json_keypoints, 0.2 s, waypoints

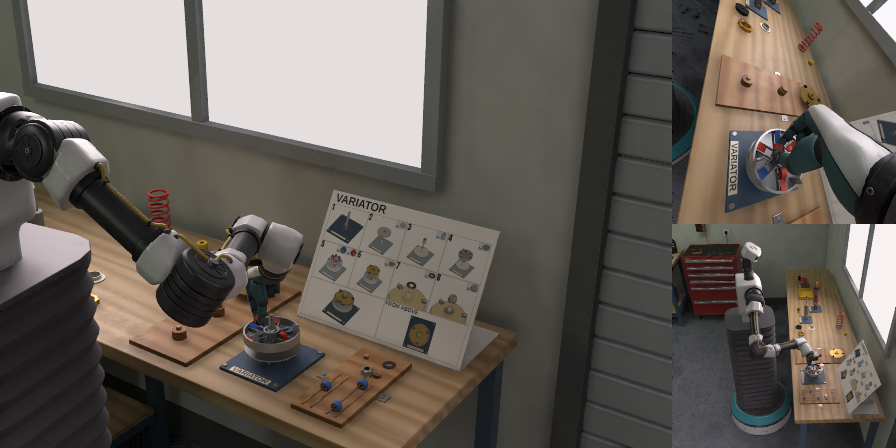R 351 -353 120, 0 0 -100, 63 78 0, 2, tips 15 34 124, 16 56 126, 6 45 63, -10 43 56, -22 42 51. Base. Camera -1043 -1230 1028, 82 41 -40, 45 -89 0
{"arm": {"points": [351.7, -353.3, 240.2, 344.7, -361.8, 120.2, 358.3, -345.1, 120.1], "thumb": [14.9, 33.8, 124.1], "index": [16.0, 55.8, 125.7], "middle": [6.4, 45.0, 63.1], "ring": [-10.3, 42.5, 55.6], "little": [-21.9, 41.7, 50.8]}, "base": [0.0, 0.0, 0.000]}

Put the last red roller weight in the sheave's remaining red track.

{"arm": {"points": [352.1, -351.7, 234.9, 345.5, -359.3, 114.9, 358.4, -344.0, 114.9], "thumb": [16.2, 45.6, 120.2], "index": [17.3, 44.8, 121.6], "middle": [6.4, 45.0, 63.0], "ring": [-10.4, 42.8, 55.3], "little": [-21.2, 40.9, 51.3]}, "base": [0.0, -0.1, 0.000]}
